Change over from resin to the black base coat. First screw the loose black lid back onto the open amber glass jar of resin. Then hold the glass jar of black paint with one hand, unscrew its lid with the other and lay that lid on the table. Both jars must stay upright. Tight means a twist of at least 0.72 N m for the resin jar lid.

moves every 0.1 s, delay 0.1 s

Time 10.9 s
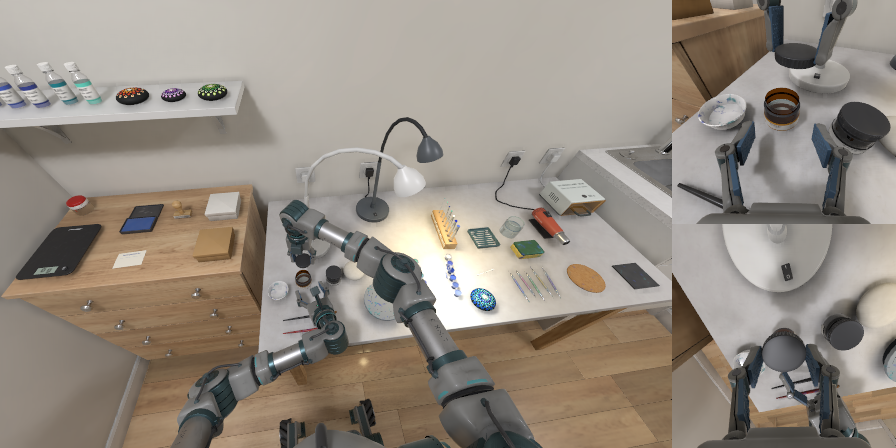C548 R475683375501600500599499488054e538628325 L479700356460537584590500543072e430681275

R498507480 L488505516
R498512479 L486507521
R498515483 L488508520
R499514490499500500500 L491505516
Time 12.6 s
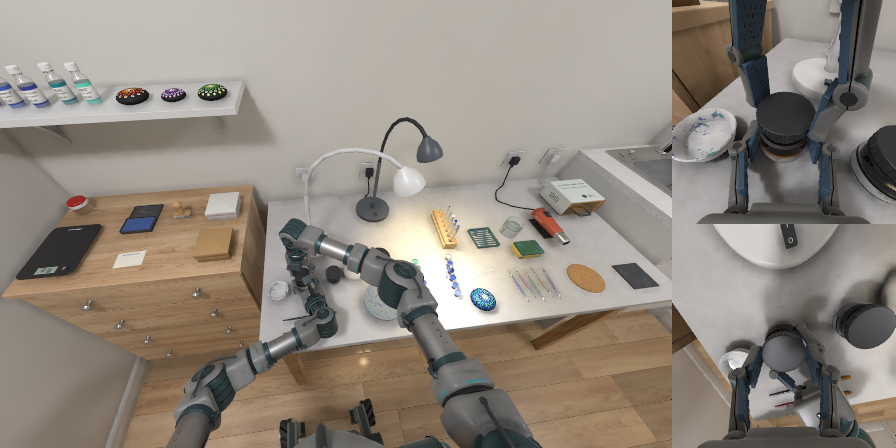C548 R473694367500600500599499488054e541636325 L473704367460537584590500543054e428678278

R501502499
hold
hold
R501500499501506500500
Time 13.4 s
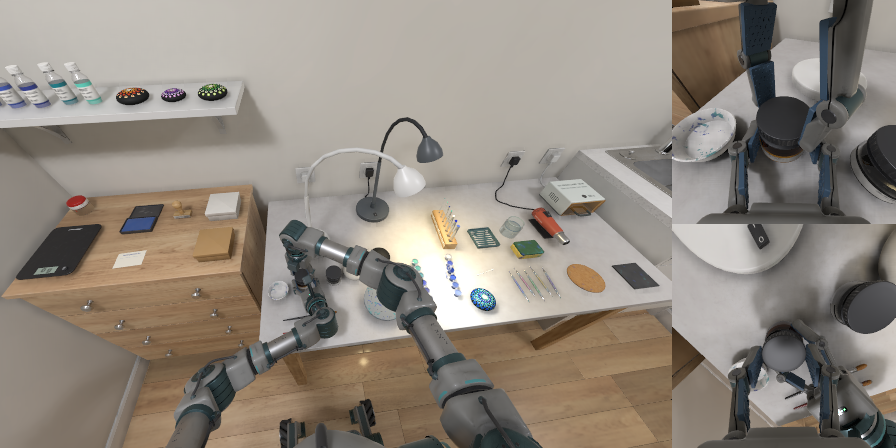C548 R473695367500600499591499458054e541638324 L473704367460537584590500543054e428678278

R501500499501551500500
R501500499501551501500
R501500499501551500500
R501500500501551500500
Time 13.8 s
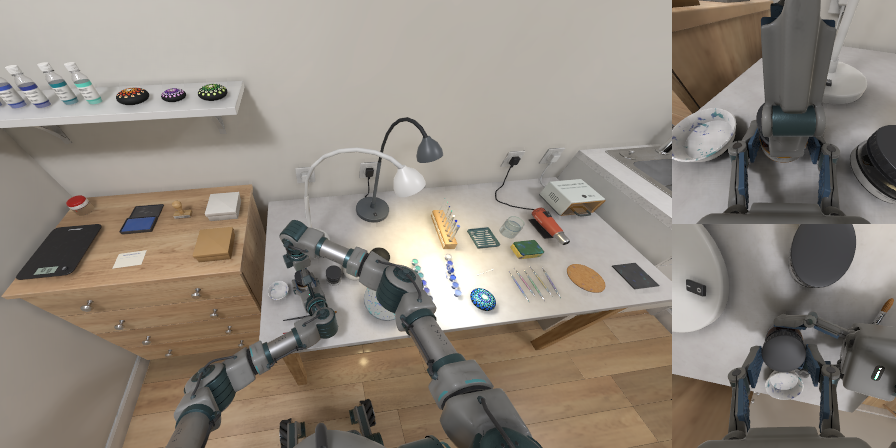C548 R473696367500600499538499407055e541639324 L473704367460537584590500543054e428678278

R501500500501552500500
R501501500501552500500
R501500500501551500500
R501500500501551500500
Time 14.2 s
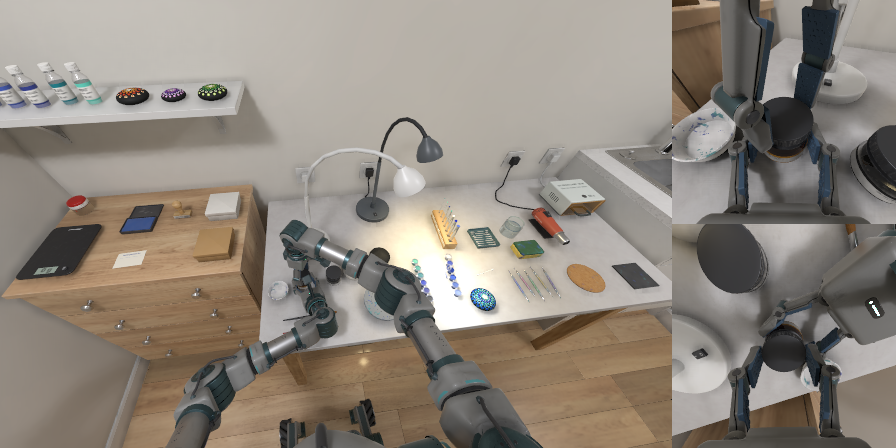C548 R473696367500600499464499407055e540641323 L473704368460537584590499543054e428678278

R501500500501551500500
R501500499501551500500
R501500499501552500500
R501500500501552499500
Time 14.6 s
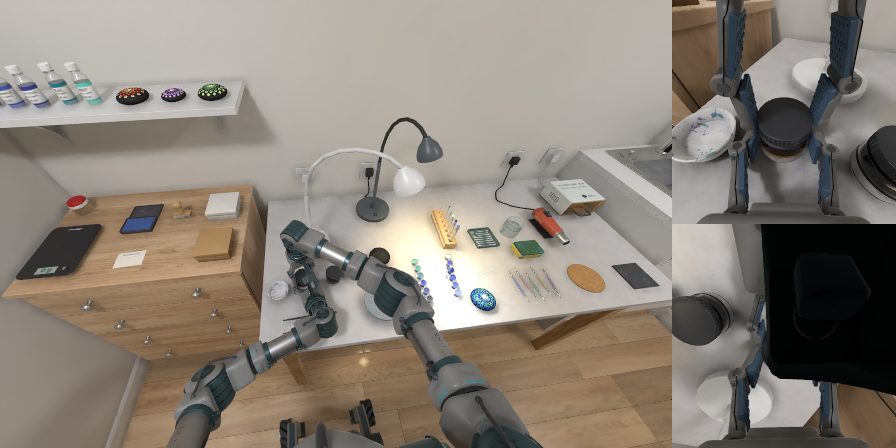C548 R473696367500600499410499457055e540643323 L473704367460537584590499543054e428678278

R501500500500551499500
R501500500501551500500
R501500499501551500500
R501500499500547499500
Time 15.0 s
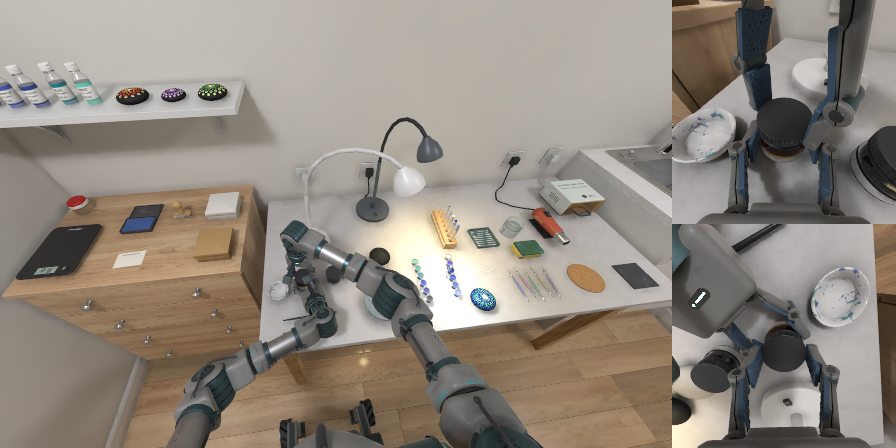C548 R473696367500600500405500531055e539645322 L473704368460537584590499543054e428678278

R501501499500541499500
R501500499500530500500
R501500499500515500500
hold
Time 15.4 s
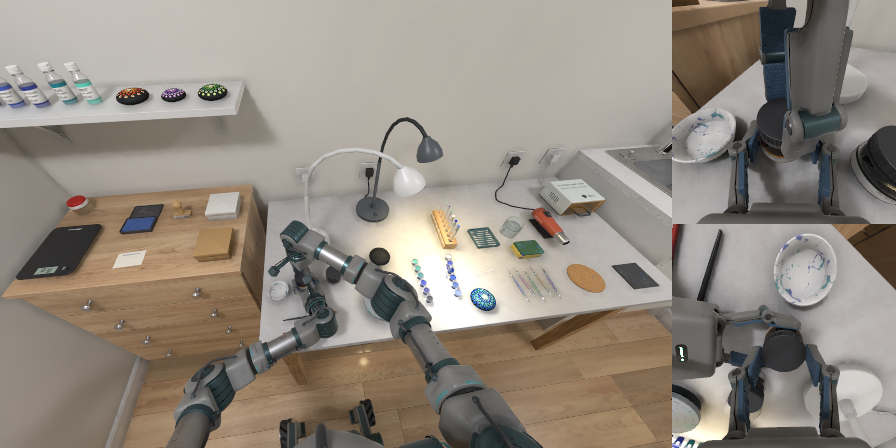C548 R473696367500600500433500574054e539647321 L473704368460537584590500543054e428678278

hold
R501500499500500499510
hold
hold
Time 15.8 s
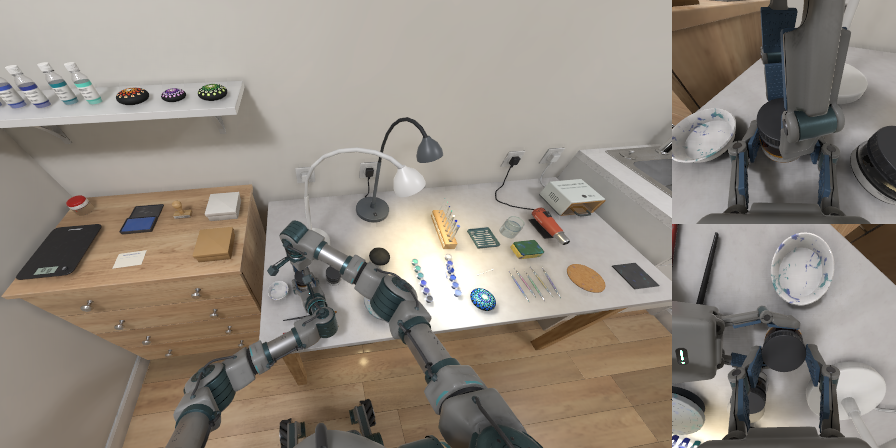C548 R473696367500600500434501575058e538647321 L472704367460538584590499543054e428678278

hold
R500498499500498500500
R500498499500491500500
R501498499500484500500
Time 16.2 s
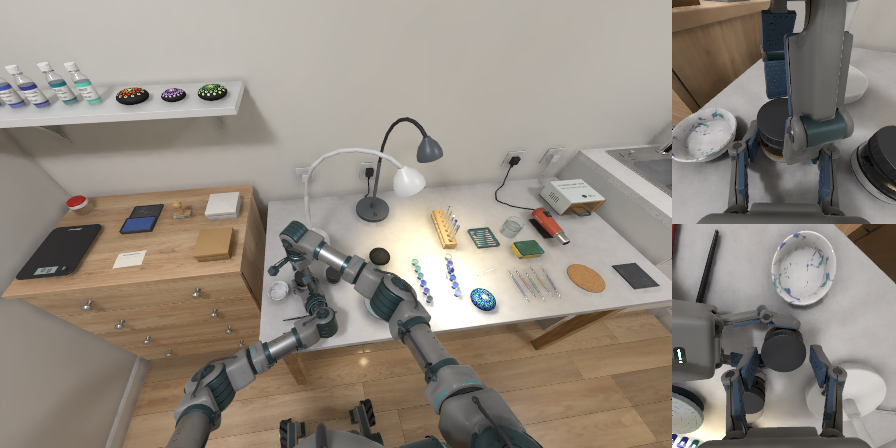C548 R473697367501600499432501573065e538646321 L473704367460537584590500543054e428678278

R501497499500478500500
R501497499500477500500
R500497499500485500500
hold
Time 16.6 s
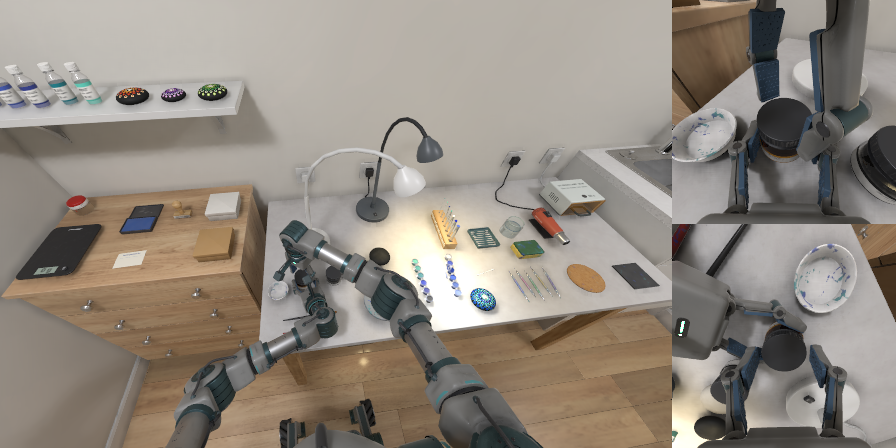C548 R473696367501600499413501550065e539645321 L473704367460537584590500543054e428678278

R500498498
hold
R501499499500500501476
hold
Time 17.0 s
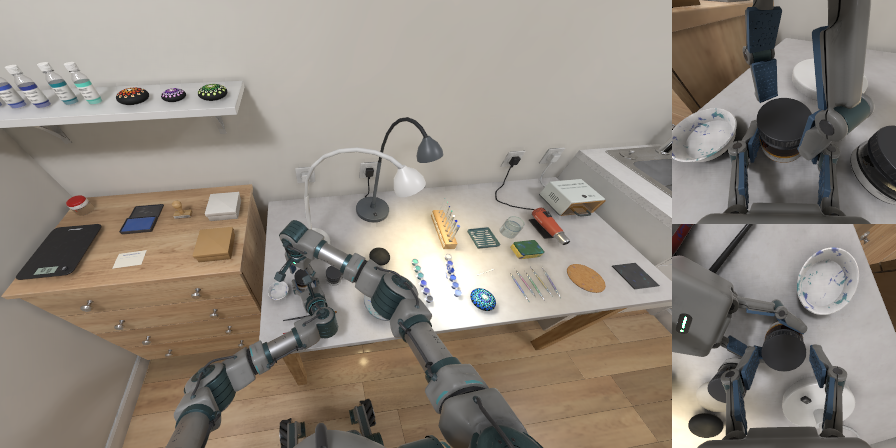C548 R473696367501600499412501548065e539645321 L473704367460537584590500543054e428678278

hold
R500498498
hold
R500499498
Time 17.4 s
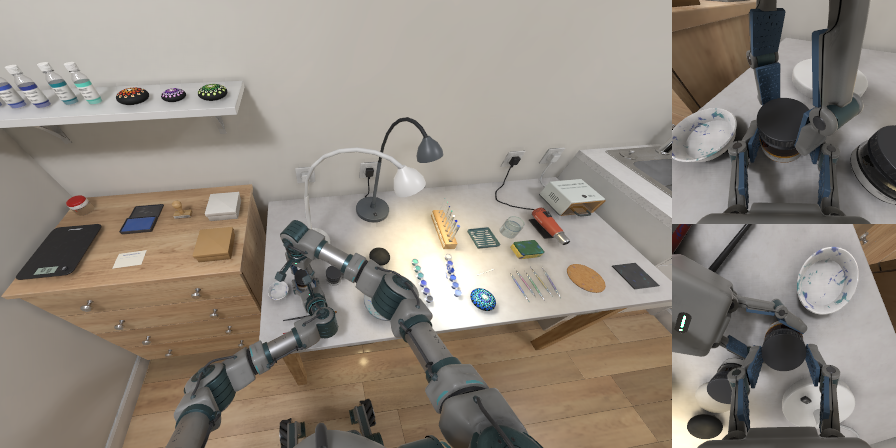C548 R473696367500600499412500548055e539645321 L473704367460537584590499543054e428678278

R500500498
R500501498
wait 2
R500501499500501500500
R500501499500506500500
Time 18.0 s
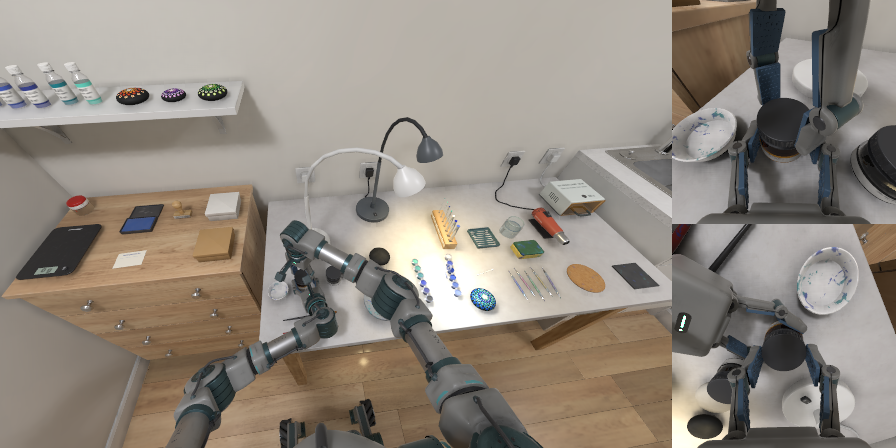C548 R473696368500600499412500548055e539645322 L472704367460537584590499543054e428678278

R500501499500513500500
R500501499500517500500
R500501499500519500500
R500500499501520500500
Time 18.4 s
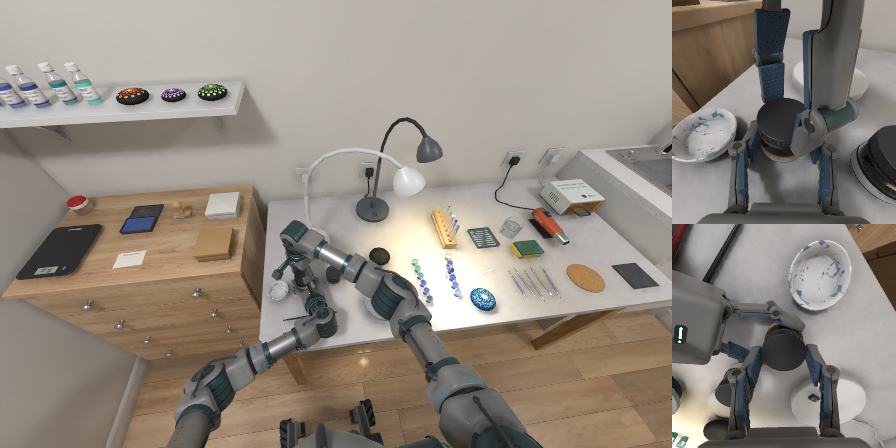C548 R473696368500600499421501561055e538646321 L472704368460537584590499543054e428678278

R500500499501521500500
R500500499500522500500
R500500499500522500500
R500500499500522500500
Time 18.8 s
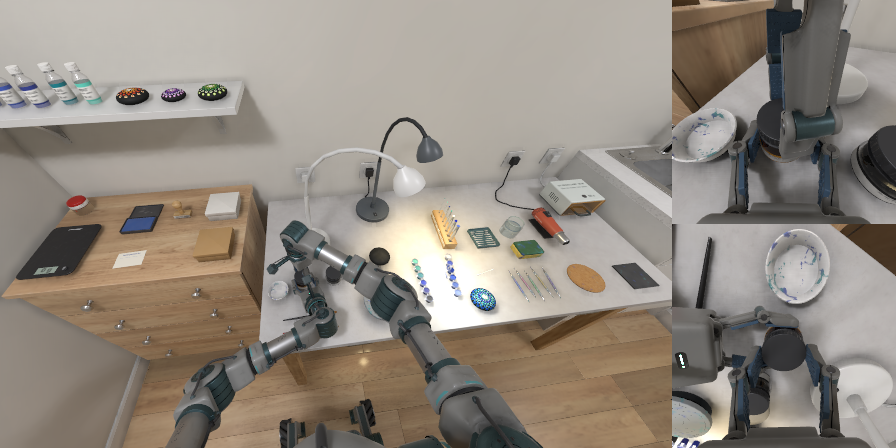C548 R473696368500600499442501582055e538647321 L472704368460537584590499543054e428678278

R500501499500522500500
R500501499500515500500
R500501499500508500500
hold
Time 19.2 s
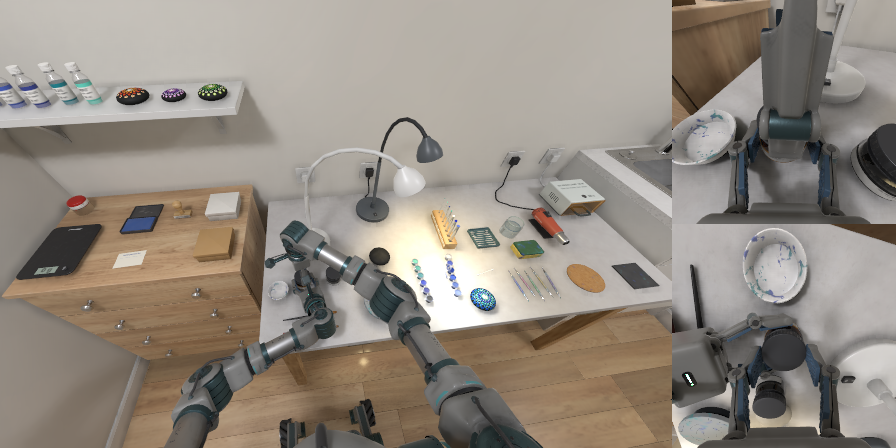C548 R473696368500600499463501593055e538647321 L472704368462537585591499541054e427678278

hold
R501499499500500500500 L500499499500500500500
hold
hold
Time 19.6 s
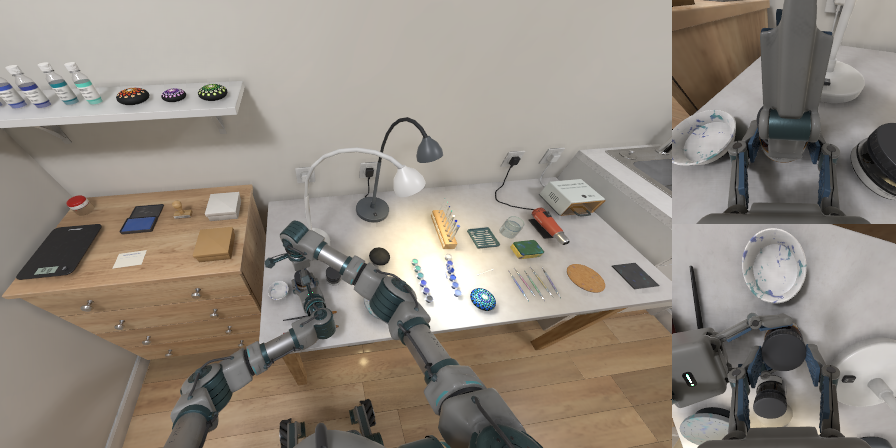C548 R473696367500600499463501593055e538647321 L472704368463537585592499540054e426678278

hold
R501499499500500500517 L500499499500500500517
hold
hold
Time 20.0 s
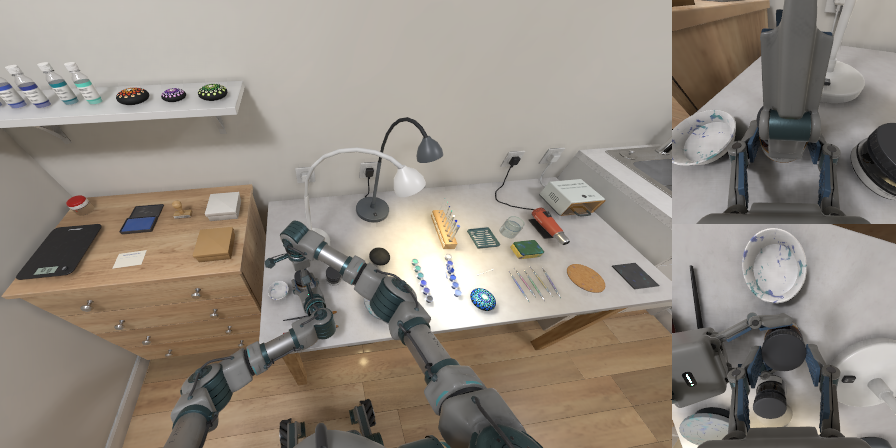C548 R474696367500600499463501593059e538647320 L472704367463537585592499540060e426678278

hold
R500497499500501500500 L501497499
R500493499501504500500 L504494492500497500500
R500487499501504501500 L508490484
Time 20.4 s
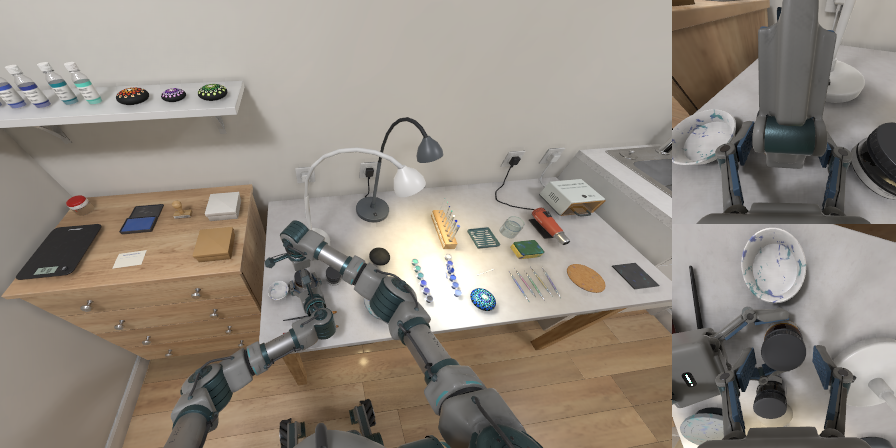C548 R473696367500600499464501593072e538647320 L473704367462537585591499541072e426678278

R504479499501508501500 L514486474500501500500
R509473499500514500500 L518484467500506500500
R520478500500520500500 L520488468499515500500
R531487502500523500500 L520495472498526500500
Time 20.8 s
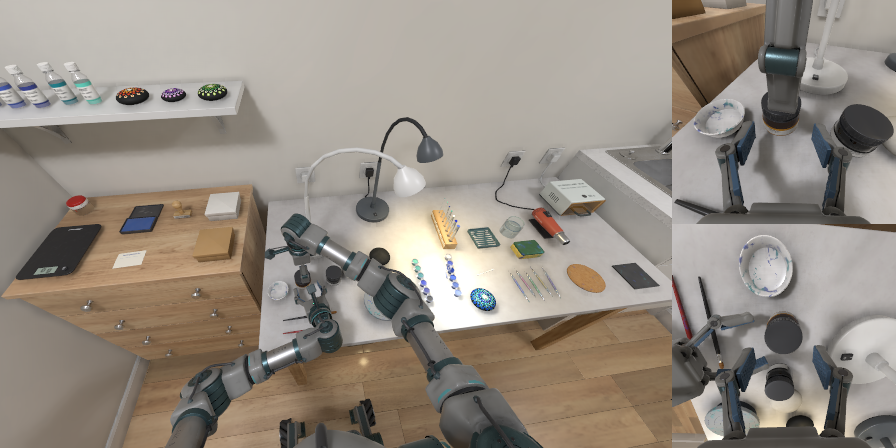C548 R476687368500600501480499598072e540645322 L479699356467538586593499536072e426679275

R535494503499523500500 L520499483499531500500
R533498502499521500500 L520500494499532500500
R530499502500518500500 L518500505500529500500
R527500501500516500500 L516499514501526499500
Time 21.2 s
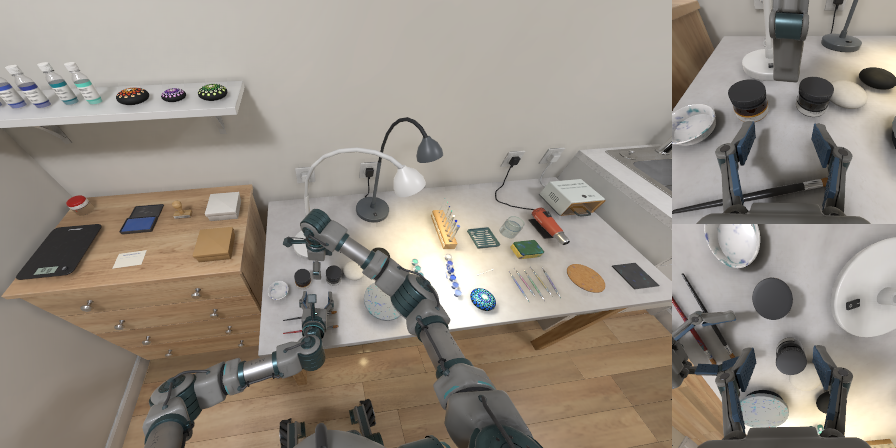C548 R490685369500600501513499599072e552648323 L487699350506540592600500493072e412676272

R522499501499513500500 L514499518501523499500
R518499501499509500500 L510499518501519499500
R513498501 L507499513501514499500
R509498500500501499500 L505498508501510500500
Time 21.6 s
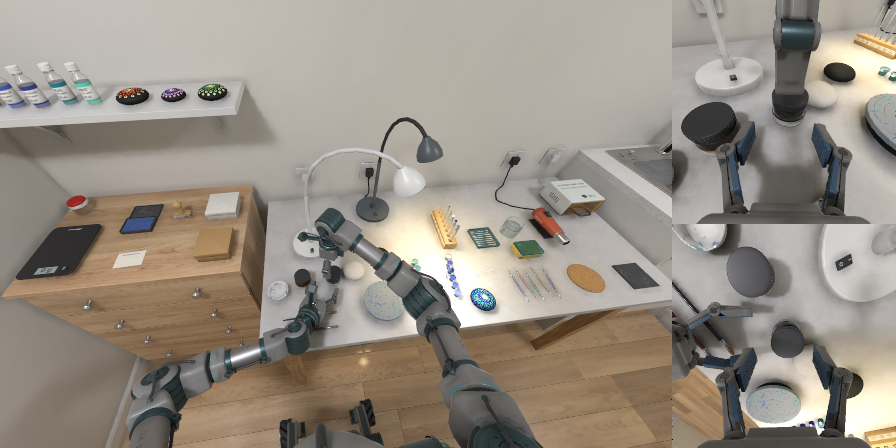C548 R499686370499600500530500596072e560651322 L493699358533538587593500464072e405669275

R506498499 L503498504501506500500
R503499499500500500500 L501499502500503500500
hold
hold
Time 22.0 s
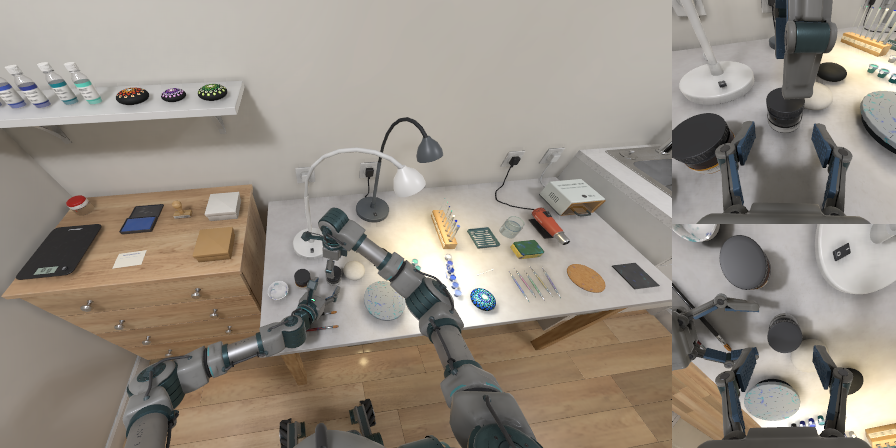C548 R501686370500600500530500595072e562651322 L494699360540537584590500457072e403666276

hold
R500506499 L505502508
R499515500 L509506516
R500520500 L511508520
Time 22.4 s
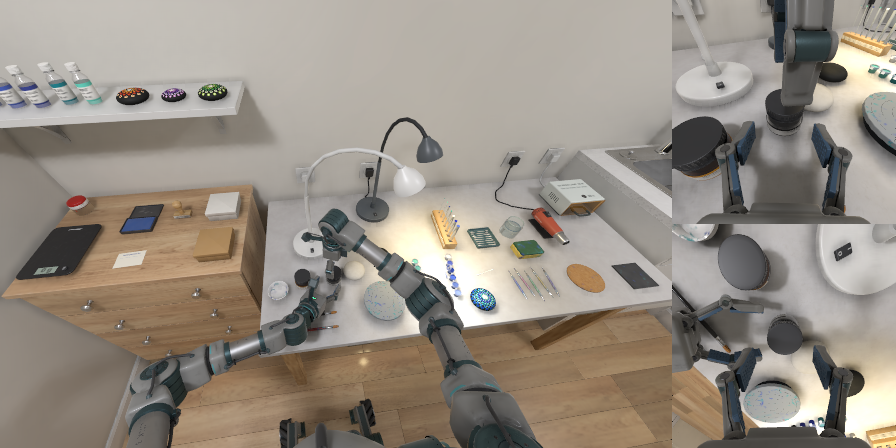C548 R501688371500600500530500595072e562652322 L496700362540537584590500457072e405666278

R500519500 L510508520
R500515499 L508506516
R500510499 L506503510
L503501505
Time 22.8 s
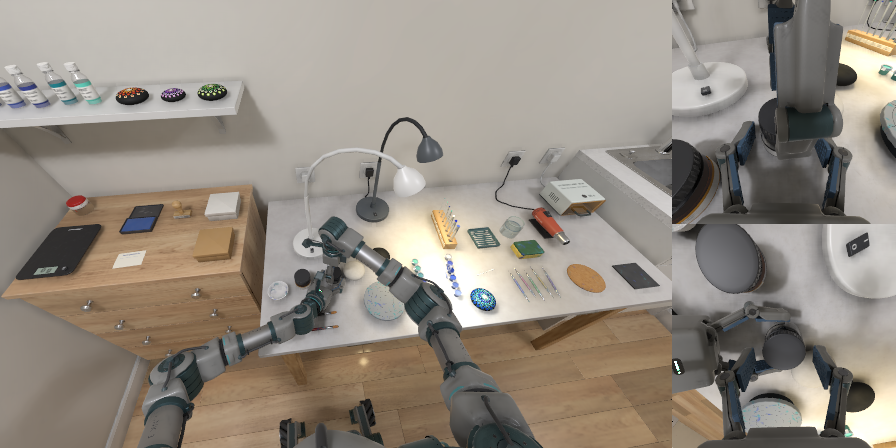C548 R501696371500600500530500595072e561655320 L499704370540537584590500457072e412667281

R500500499
hold
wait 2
R500498498500500500469 L500498499500500500469
hold
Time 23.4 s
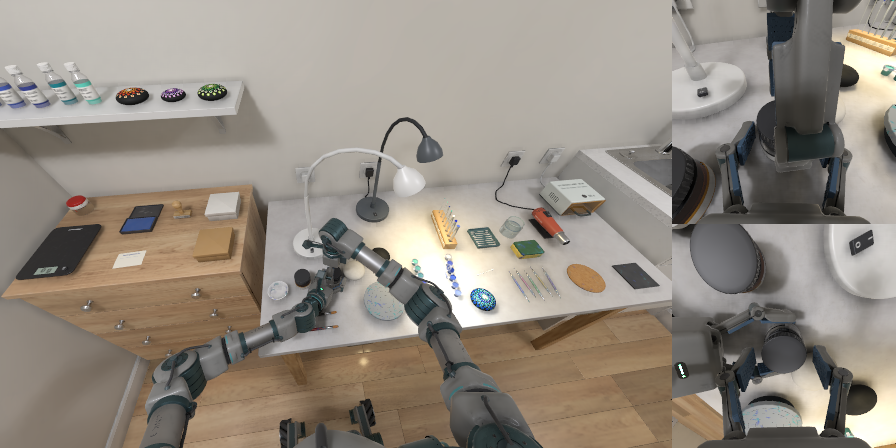C548 R501697371500600500530500595072e561655320 L500704371540537584590500457072e413667282

hold
hold
R500499499
hold
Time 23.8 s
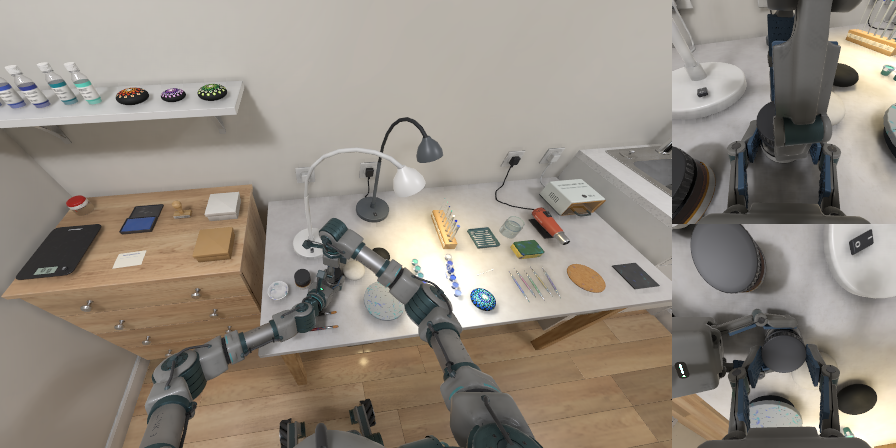C548 R501697371500600500530500595054e561655320 L500704371540537584590500457056e413667282

R500499499500499500500
R500499499500494500500
R500499499500488500500
R500499498500481500500
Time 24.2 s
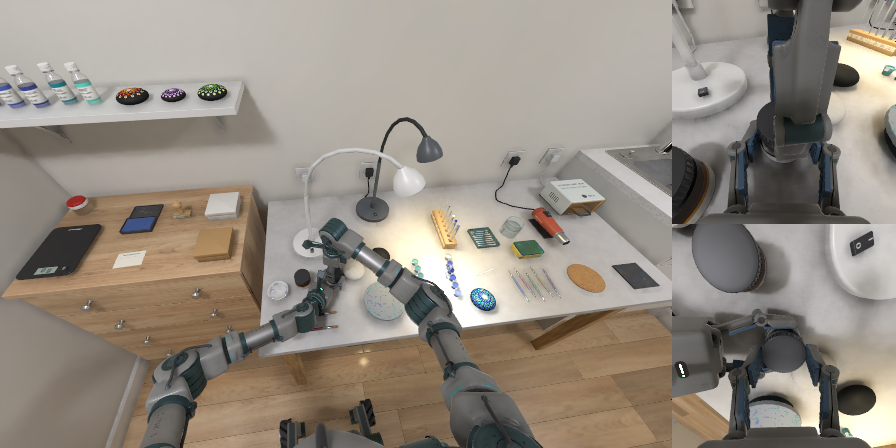C548 R501697371500600500528500596054e562655320 L500704371539537584591500458056e414667282

R500499499501476500500
R500499499501473499500
R501499500501468499500
R501499500501457499500 L499499497
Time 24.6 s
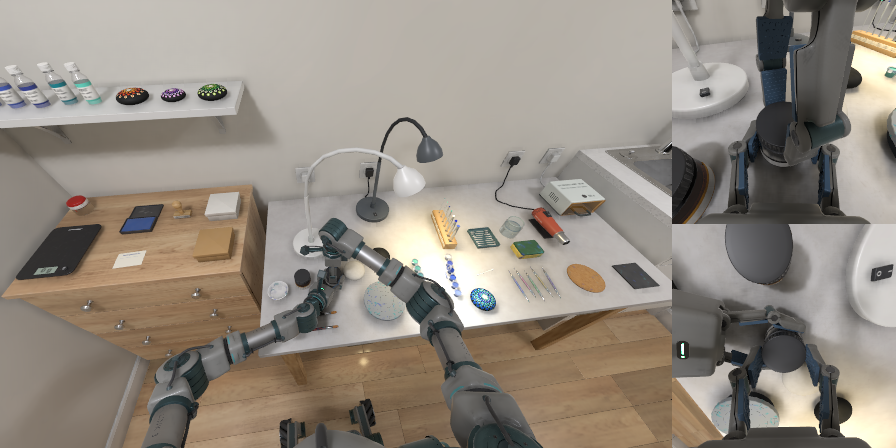C548 R500697370499600500498500600054e562654321 L500704372537537585591500460054e414667282

R501499500501448499500
R501499500501445499500
R502499500501445499500
R502499500501445499500e501494502
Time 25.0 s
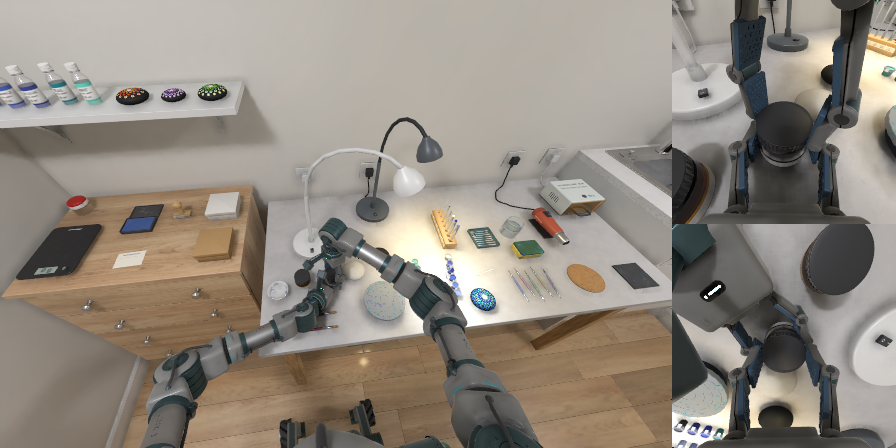C548 R500697370499600499434500576054e564650322 L500704371540537584590500457054e414667282

R502499500502445499500
R502499500502446499500
R502499500501446499500
R502499500501446499500
